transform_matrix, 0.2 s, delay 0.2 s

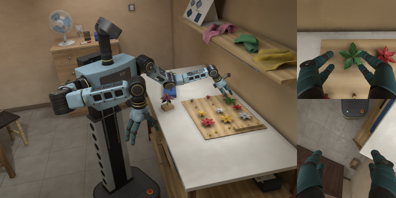R 504 -139 327, 0 0 -100, 0 100 0, 112, tips 19 -66 131, 19 66 131, -19 66 131, -19 -66 131. L 299 783 79, 26 46 -85, 86 -51 -1, 61, tips 19 39 131, 19 -38 131, -19 -39 131, -19 39 131. Base. Camera 1199 -626 956, -69 53 -48, 64 76 -8
right matrix: -1.000 0.000 -0.002 0.504 0.000 1.000 -0.002 -0.139 0.002 -0.002 -1.000 0.327; gripper: 0.112; thumb: 0.019 -0.066 0.131; index: 0.019 0.066 0.131; middle: -0.019 0.066 0.131; ring: -0.019 -0.066 0.131
left matrix: 0.435 0.861 0.263 0.299 0.731 -0.508 0.455 0.783 0.526 -0.005 -0.850 0.079; gripper: 0.061; thumb: 0.019 0.039 0.131; index: 0.019 -0.038 0.131; middle: -0.019 -0.039 0.131; ring: -0.019 0.039 0.131
base: 0.000 0.000 0.000

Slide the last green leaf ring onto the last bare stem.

right matrix: -1.000 0.000 -0.002 0.504 0.000 1.000 -0.001 -0.139 0.002 -0.001 -1.000 0.327
left matrix: 0.420 0.868 0.265 0.329 0.735 -0.497 0.462 0.788 0.533 0.001 -0.846 0.076; index: 0.019 -0.039 0.131
